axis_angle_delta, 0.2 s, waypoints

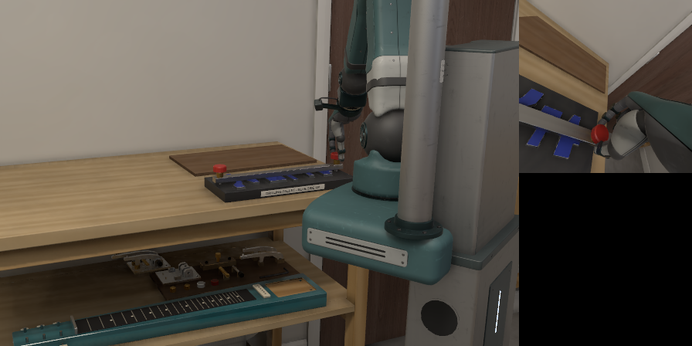R 359 -343 70, 1 0 -100, 63 -78 1, 14, tips 7 24 125, 21 64 125, 6 44 70. Base. Camera -416 1090 454, 56 -79 -26, -81 -58 1

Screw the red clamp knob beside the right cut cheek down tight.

position: 0.0 0.0 0.0; gripper: 0.1; thumb: 1.2 0.9 -0.2; index: -0.4 -0.6 -0.2; middle: 0.0 0.0 -0.1
base: 0.0 0.0 0.0
